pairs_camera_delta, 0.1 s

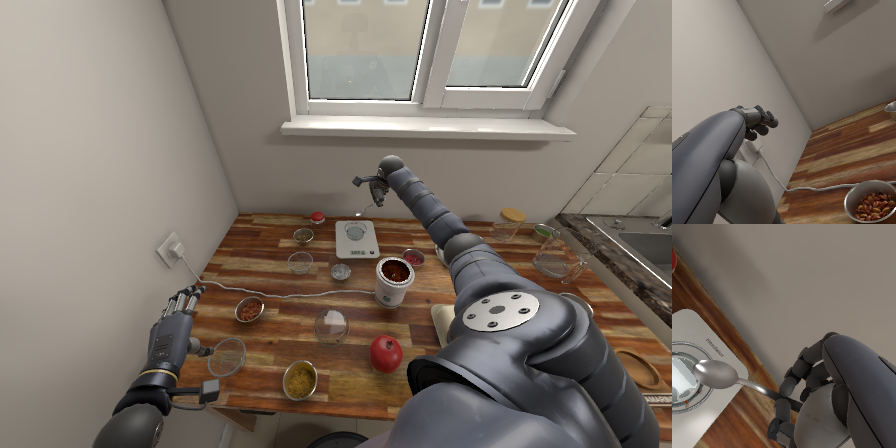R 159 -78 864, 17 75 64, -20 -61 77, 0, tips 18 35 106, 19 54 108, 7 44 65, -10 42 58, -21 41 53. L -303 221 521, -2 14 99, 24 96 -13, 96, tips 15 23 117, 21 -117 117, 4 -117 118, -13 -118 115, -27 -112 97. Base. Head -37 41. Camera 682, 0 -75 -66

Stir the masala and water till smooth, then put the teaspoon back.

R: position x=+5 y=-3 z=-1 rotation rx=-1.0 ry=-3.3 rz=+3.8 thumb thumb_x=+1 thumb_y=+5 thumb_z=-2 index index_x=+1 index_y=-5 index_z=-3 middle middle_x=+0 middle_y=+0 middle_z=+0 ring ring_x=+0 ring_y=+0 ring_z=+0 little little_x=+1 little_y=+0 little_z=+0 | L: position x=+0 y=+0 z=+0 thumb thumb_x=-1 thumb_y=+0 thumb_z=+0 index index_x=+0 index_y=-1 index_z=-1 middle middle_x=+0 middle_y=+0 middle_z=+0 little little_x=-1 little_y=-2 little_z=-2 | base forward=+0 left=+0 turn_left=+0.0
